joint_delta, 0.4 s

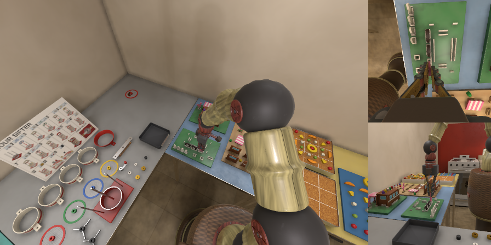R joints -22 16 34 102 0 28 -53, 490 189 88, 0 0 -100, 97 -25 0, 6. Torso joints 273. Base. Camera 49 209 935, 57 12 -81, 21 -98 0

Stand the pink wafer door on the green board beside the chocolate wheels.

R500506503497500495500501 B500500500
